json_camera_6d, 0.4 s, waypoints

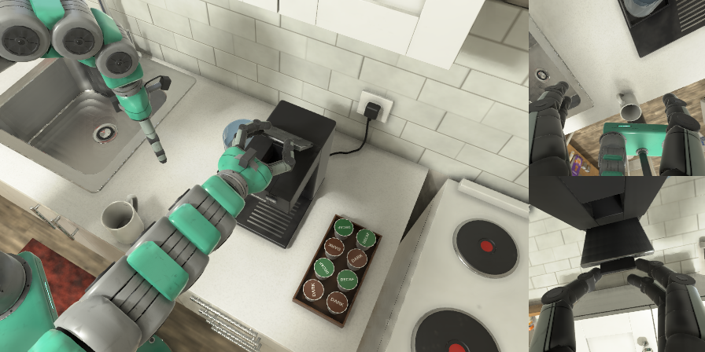R 19 -73 736, 47 -58 67, -85 -51 15, 39, tips 0 -29 145, 12 32 147, -12 22 145. L -260 -96 878, 2 52 85, 51 73 -46, 126, tips 0 75 145, 12 -74 147, -12 -74 147. Camera 943, -2 -53 -85
{"right": {"position": [0.019, -0.073, 0.736], "rotation": [-0.258, 0.636, 0.727, -0.846, -0.513, 0.149], "gripper": 0.039, "thumb": [0.000, -0.029, 0.145], "index": [0.012, 0.032, 0.147], "middle": [-0.012, 0.022, 0.145]}, "left": {"position": [-0.260, -0.096, 0.878], "rotation": [0.858, -0.445, 0.257, 0.514, 0.726, -0.458], "gripper": 0.126, "thumb": [0.000, 0.075, 0.145], "index": [0.012, -0.074, 0.147], "middle": [-0.012, -0.074, 0.147]}}

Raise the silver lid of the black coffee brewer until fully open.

{"right": {"position": [0.048, -0.134, 0.740], "rotation": [-0.237, 0.605, 0.760, -0.843, -0.516, 0.148], "gripper": 0.023, "thumb": [0.000, -0.019, 0.143], "index": [0.012, 0.020, 0.145], "middle": [-0.012, 0.021, 0.145]}, "left": {"position": [-0.260, -0.096, 0.878], "rotation": [0.858, -0.444, 0.258, 0.513, 0.725, -0.459], "gripper": 0.126, "thumb": [0.000, 0.075, 0.145], "index": [0.012, -0.074, 0.147], "middle": [-0.012, -0.074, 0.147]}}
